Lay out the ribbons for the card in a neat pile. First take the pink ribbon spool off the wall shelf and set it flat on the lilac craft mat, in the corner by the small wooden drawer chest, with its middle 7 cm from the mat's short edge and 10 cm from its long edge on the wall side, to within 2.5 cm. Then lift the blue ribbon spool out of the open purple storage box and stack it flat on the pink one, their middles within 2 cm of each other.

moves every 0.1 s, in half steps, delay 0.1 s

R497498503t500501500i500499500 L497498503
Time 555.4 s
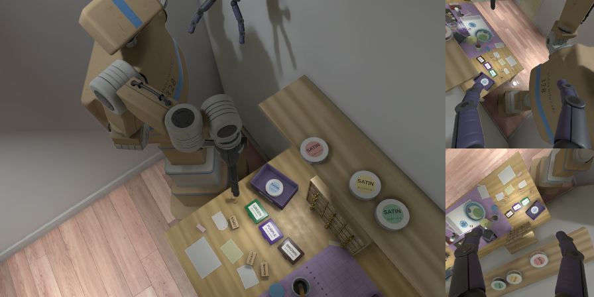C563 R477698329500600500503500600126t500426646i500574647e419641354 L466684425468571437406466509126t500575646i500426647e448656516

R497498503500486500500t500512500i500488500
R497498503500464500500
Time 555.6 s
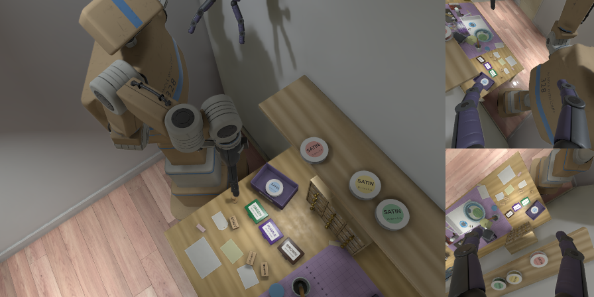C563 R477698329500600500502500600126t500427646i500573647e419641354 L466684425468571437406466509126t500575646i500426647e448656516

R497496503500436500500t500510499i500490499
R497496503500410500500t500501501i500496501 L496496501
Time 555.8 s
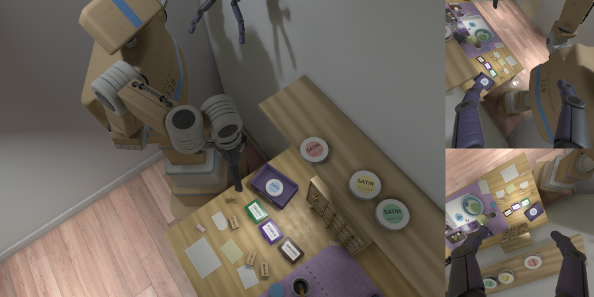C563 R477698329500600500484500599109t500437646i500562647e420641354 L466684425468571437406466509126t500575646i500426647e448656516

R496498501500396500500t500513502i500477502e514508488 L494494500
R496500501500392500500t500499500i500498500e509504495 L492494499
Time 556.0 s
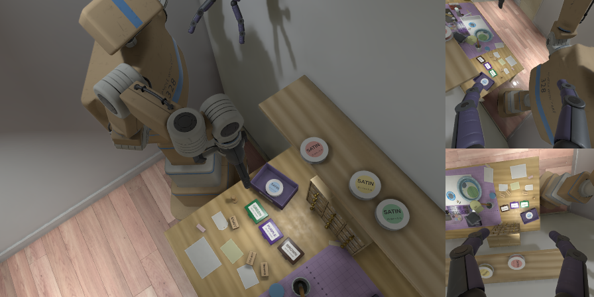C563 R477698329500600500450500587105t500438647i500560647e421642352 L466683425468571437406466509126t500575646i500426647e448656515

R495498504500392500500t500499498e506502498 L490492498
R495496504500392500500t500501499i500498499e503502497 L490490498
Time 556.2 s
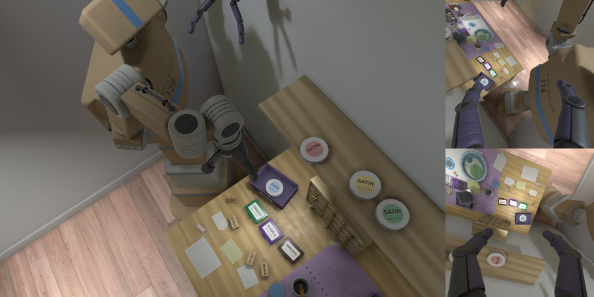C563 R477698329500600500420500560093t500442647i500551648e422642352 L465683424468571437406466509126t500575646i500426647e448656515

R497496503500390500500t500500499i500505499e505502496 L489488496
R497498503502392499500e505502496 L489488493
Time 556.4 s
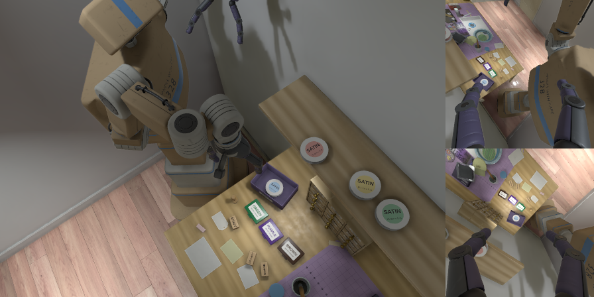C563 R476698329500600500403500524094t500442646i500553648e422642352 L465682424468571437406466509126t500575646i500426647e448656515

R497498503502390499500e505504496 L488486492
R497498503500392500500e504504499 L485486492
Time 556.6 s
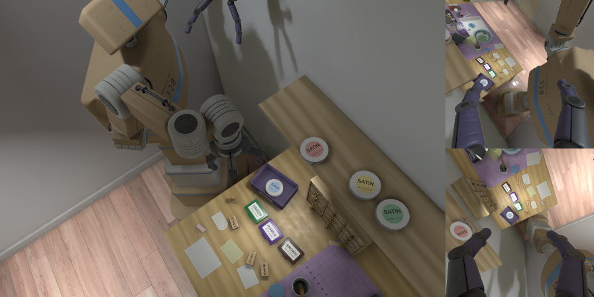C563 R477698329500600500401500484100t500441646i500557647e422642352 L464681423468571437406466509126t500575646i500426647e447655514

R497498503499390498500e503502500 L484484490
R495498504499392498500e504502499 L484482490
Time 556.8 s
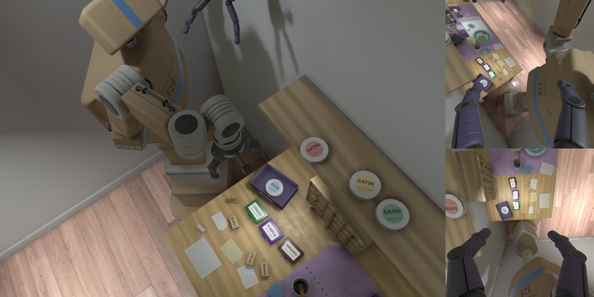C563 R477698329500600500416500446101t500440646i500558647e422642351 L462680421468571437406466509126t500575646i500426647e447654513

R495496504500400500500e505502496 L484482490
R497496503500418500500 L482482489
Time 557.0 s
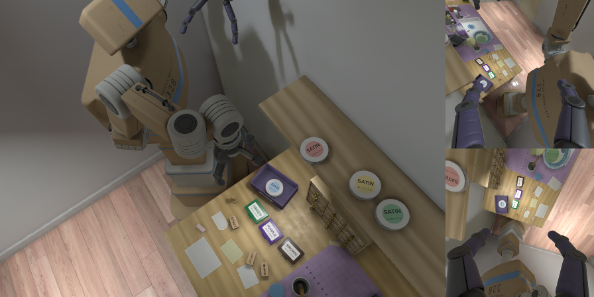C563 R477698329500600500443500418102t500440646i500559647e422642352 L461678420468571437406466509126t500575646i500426647e446654511

R502502506500444497500e505500506 L484482487
R512508511501472492500 L485482489
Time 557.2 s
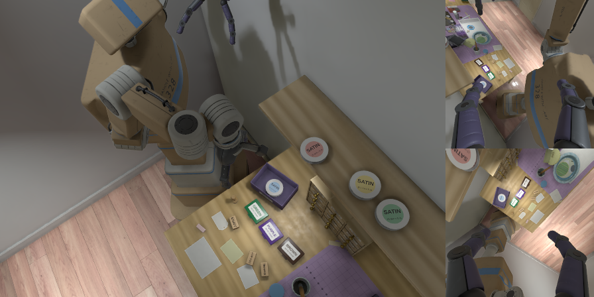C563 R477698329500600500467500405102t500440646i500559647e422642351 L460676418468571437406466509126t500575646i500426647e446653510

R525514520501486483500 L482480492
R539522527503486476500 L482480492
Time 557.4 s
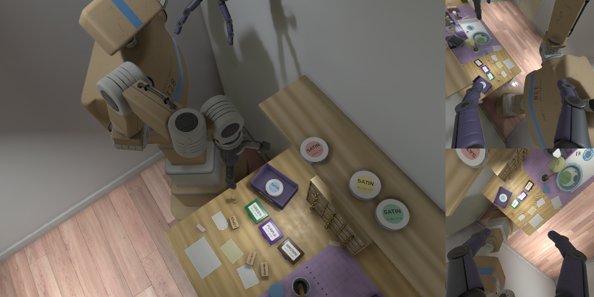C563 R479700330504600501475502403102t500440646i500559647e423642354 L458674417468571437406466509126t500575646i500426647e445652509

R550528531504484470500e524508556 L484482490
R557530533503482466500 L484482487
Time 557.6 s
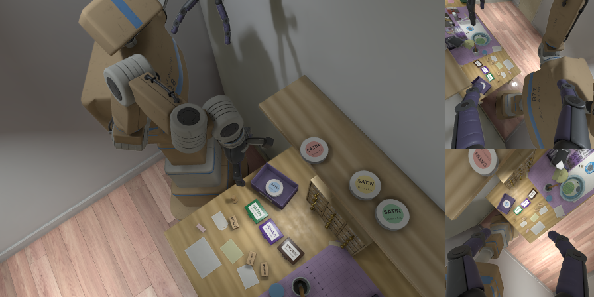C563 R484703333513599503481505402102t500440646i500559647e425643360 L457672416468571437406466509126t500575646i500426647e444652507

R556530531501482465500 L484484487
R557532533500482466500 L484484490
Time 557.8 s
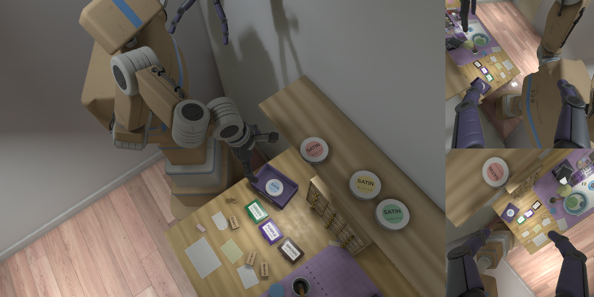C563 R491706337525597505489508401102t500440646i500559647e427644366 L455671414468571437406466509126t500575646i500426647e443651505

R557532533500482466500 L485484492
R557534533498482464500 L486486493
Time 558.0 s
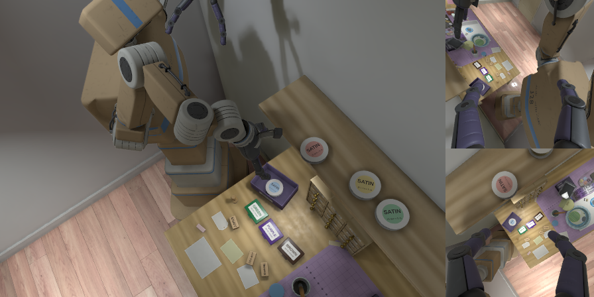C563 R498710340536593507496509400102t500440646i500559647e430645371 L454669413468571437406466509126t500575646i500426647e442650504

R557534533496484464500 L489488493
R557532533496484464500 L489488493
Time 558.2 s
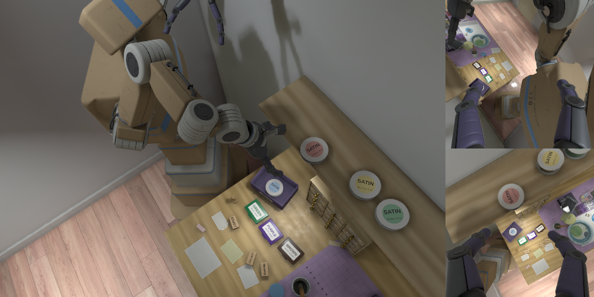C563 R505714343547588509504508400102t500440646i500559647e432647375 L453668412468571437406466509126t500575646i500426647e442650503

R554530533497484466500 L489490496
R549530529497486469500 L490492498
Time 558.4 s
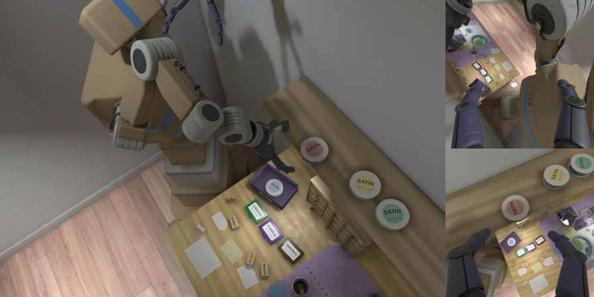C563 R511717347557581511511505401102t500440646i500559647e435649379 L452667411468571437406466509126t500575646i500426647e441649502

R539524524496490474500e519514507 L493494498
R527516519497494481500e513510502 L494494500
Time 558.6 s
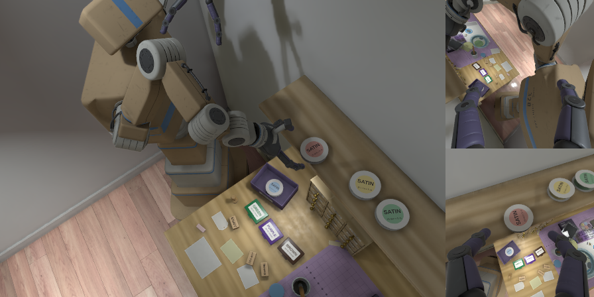C563 R517720349565575512516502401102t500440646i500559647e437652380 L452667410468571437406466509126t500575646i500426647e441649501

R512508511498496489500e508506501
hold
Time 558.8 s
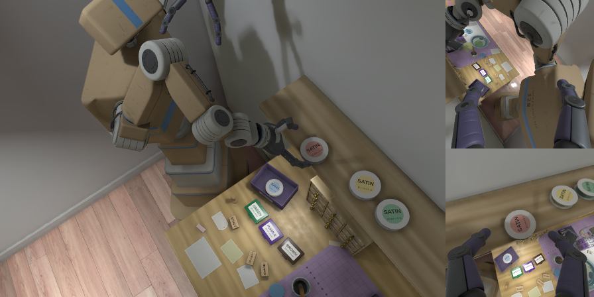C563 R520722351569571513518500402102t500440646i500559647e438653380 L452666410468571437406466509126t500575646i500426647e441649501

hold
hold
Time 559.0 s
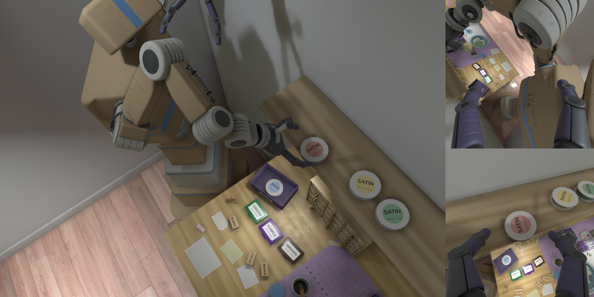C563 R520722351570570513519500402102t500440646i500559647e439653381 L452666410468571437406466509126t500575646i500426647e440649501

hold
R497496503
R495494504 L495496504
L494496505
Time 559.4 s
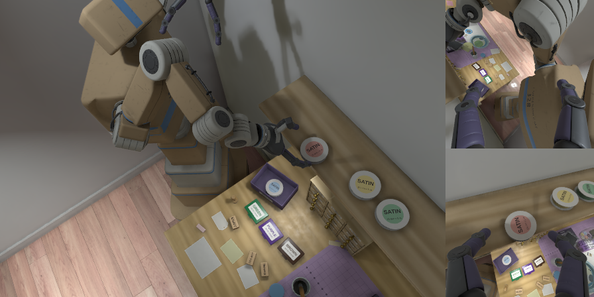C563 R520722351570571513519500402102t500440646i500559647e439653381 L452666410468571437406466509126t500575646i500426647e441649501

hold
hold
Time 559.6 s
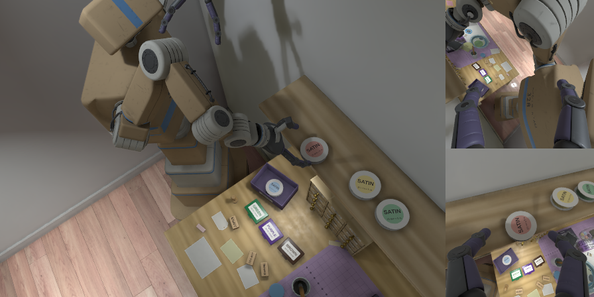C563 R520722351570570513519500402102t500440646i500559647e438653381 L451666411468571437406466509126t500575646i500426647e440649501

hold
R507508502
R517520504
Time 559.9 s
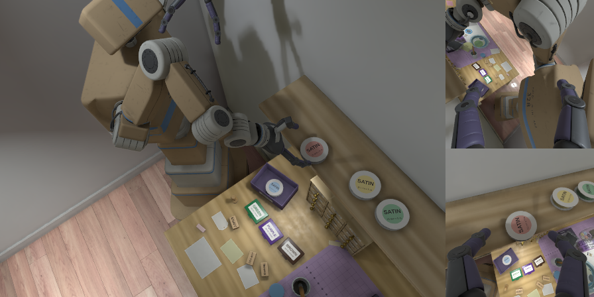C563 R520722351570571513519500402102t500440646i500559647e438653381 L451666411468571437406466509126t500575646i500426647e440649501

R525530505
R531536505
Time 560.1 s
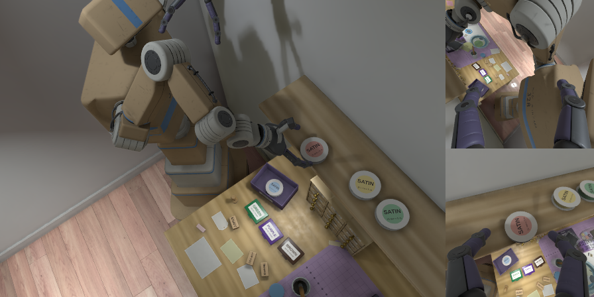C563 R522724352570571513519500402102t500440646i500559647e440654380 L451666411468571437406466509126t500575646i500426647e440649501

R528534505
R522530505
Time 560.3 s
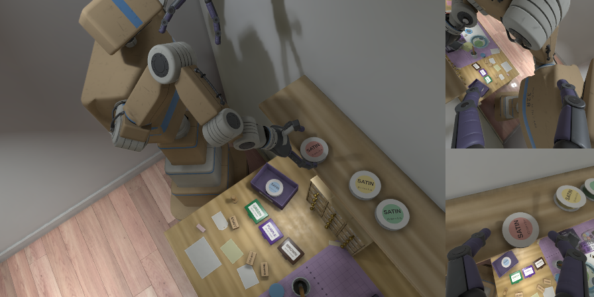C563 R525728352569571513519500402102t500440646i500559647e444657380 L452666411468571437406466509126t500575646i500426647e440649501

R517522504500502500500
R511514504
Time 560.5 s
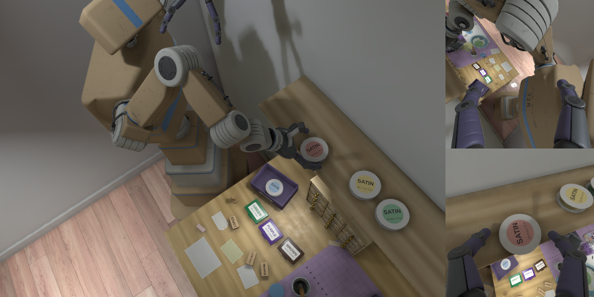C563 R528732352569571513519500402102t500440646i500559647e446659379 L452666410468571437406466509126t500575646i500426647e440649501

hold
hold
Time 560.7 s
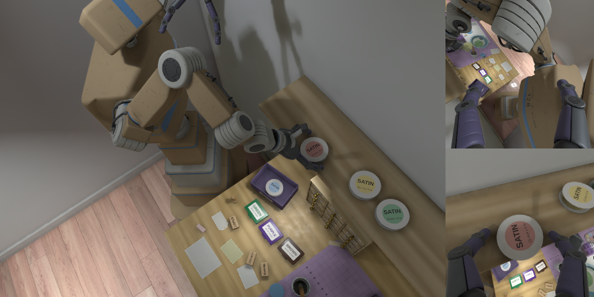C563 R530734352569571513518500402102t500440646i500559647e448661379 L451666410468571437406466509126t500575646i500426647e440649501

hold
hold
Rt500507500i500496500
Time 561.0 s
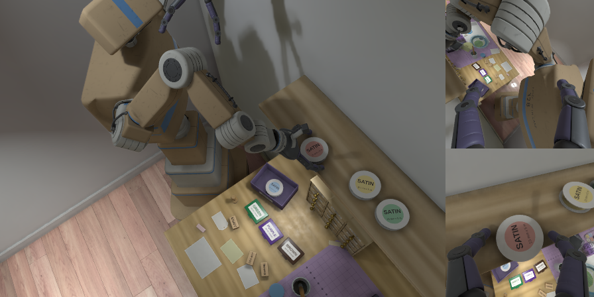C563 R530734352569571513518500402102t500440646i500559647e448661379 L451666411468571437406466509126t500575646i500426647e440649501

hold
Ri500496500
Ri500496500
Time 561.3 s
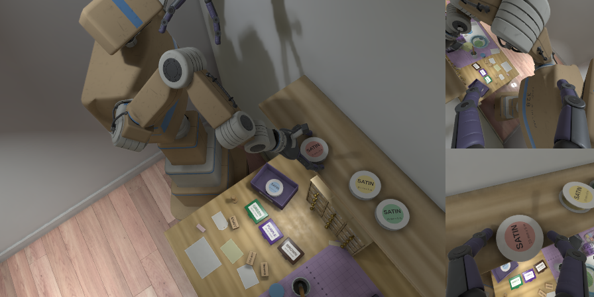C563 R530734352569571513518500402094t500445646i500556647e448661379 L451666411468571437406466509126t500575646i500426647e440649501

Ri500496500
Rt500501500i500496500
Rt500502500i500496500
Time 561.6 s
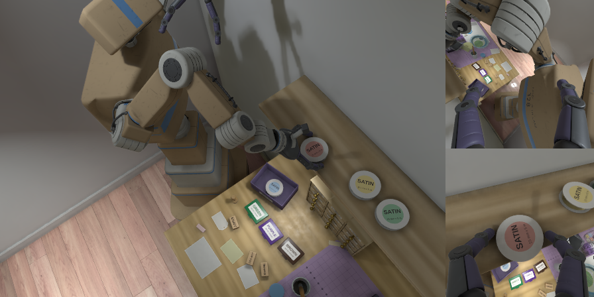C563 R530734352569571513518500402088t500447646i500552647e448661379 L451666411468571437406466509126t500575646i500426647e440649501

Rt500503500i500496500
Rt500503500i500495500
Rt500503500i500495500
Rt500503500i500495500
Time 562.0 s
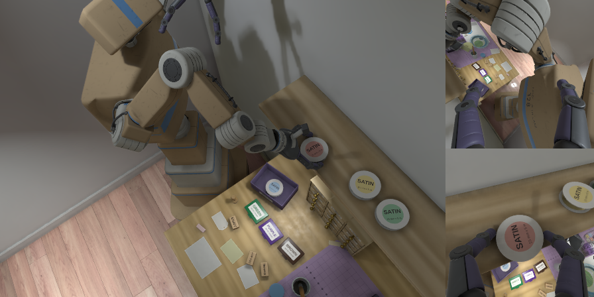C563 R530734352569571513518500402082t500450646i500548647e448661379 L451666411468571437406466509126t500575646i500426647e440649501

Rt500503500i500495500
Rt500498500i500495500
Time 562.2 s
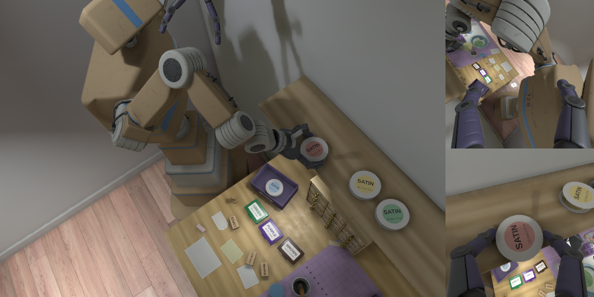C563 R530734352569571513518500402077t500452646i500545647e448661379 L451666411468571437406466509126t500575646i500426647e440649501

Rt500499500i500499500
Rt500503501i500496500
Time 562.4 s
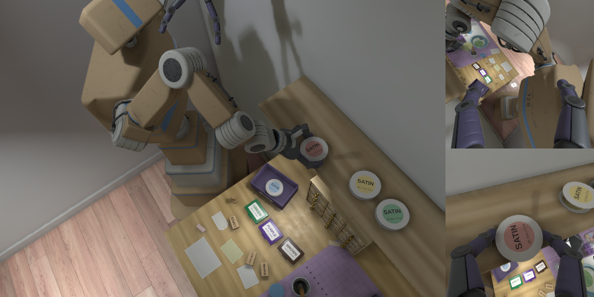C563 R530734352569571513518500402075t500452646i500544647e448661379 L451666411468571437406466509126t500575646i500426647e440649501

Ri500496500
R496496501t500505500i500494499
